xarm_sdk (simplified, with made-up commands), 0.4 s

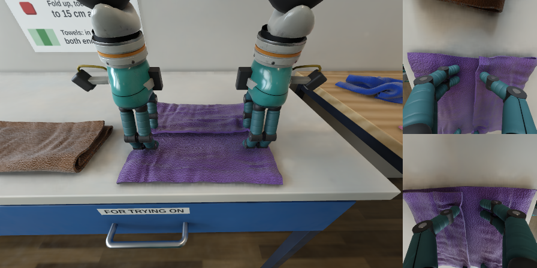R 456 -100 851, 15 0 -99, -99 -1 -15, 37, tips 0 -28 145, 12 26 146, -12 26 146. L 451 103 853, 16 0 -99, 99 0 16, 36, tips 0 27 145, 12 -26 147, -12 -26 147. Base. Head 0 39. Camera 194 0 1055, 78 0 -63, 0 -100 0
right.set_servo_cartesian([455.9, -100.2, 850.9, -171.4, 0.1, -89.5])
right.set_gripper_position(248)
right.move_thumb(0.0, -27.5, 145.1)
right.move_index(11.5, 26.2, 146.4)
right.move_middle(-11.5, 26.4, 146.2)
left.set_servo_cartesian([451.5, 103.1, 852.5, 170.8, -0.2, 90.2])
left.set_gripper_position(245)
left.move_thumb(0.0, 27.0, 145.2)
left.move_index(11.5, -26.5, 146.7)
left.move_middle(-11.5, -26.3, 146.5)
base.move(0.0, 0.0, 0.0)
head.move(0.0, 38.9)

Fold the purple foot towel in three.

right.set_servo_cartesian([438.5, -101.0, 850.9, -174.8, 0.1, -89.2])
right.move_thumb(0.0, -27.3, 145.1)
right.move_index(11.5, 26.3, 146.4)
right.move_middle(-11.5, 26.3, 146.1)
left.set_servo_cartesian([434.8, 103.5, 852.5, 174.3, -0.2, 90.1])
left.set_gripper_position(244)
left.move_thumb(0.0, 27.6, 144.9)
left.move_index(11.5, -27.1, 146.2)
left.move_middle(-11.5, -26.6, 146.8)
base.move(0.3, 0.0, 0.0)
head.move(-0.1, 38.9)
